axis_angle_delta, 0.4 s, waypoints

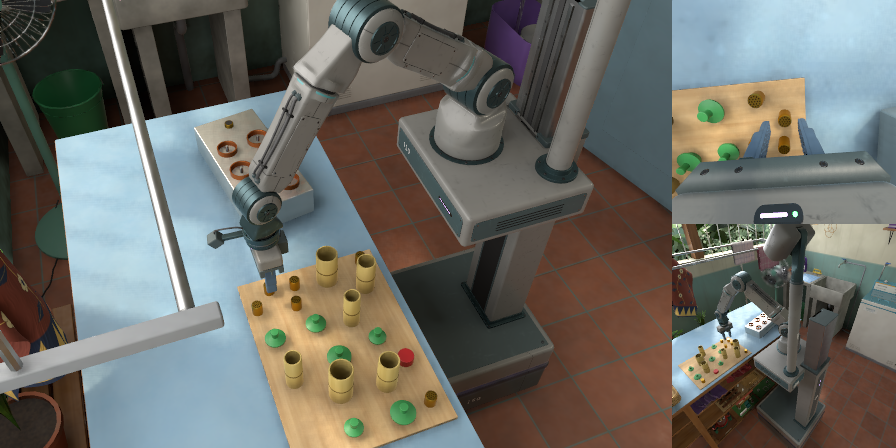R 569 147 858, -1 1 -100, 0 -100 -1, 39. Base. Camera 712 947 1896, -23 -63 -74, -94 34 0

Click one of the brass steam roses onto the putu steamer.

position: 0.1 -0.1 -2.1
base: 0.0 0.0 0.0
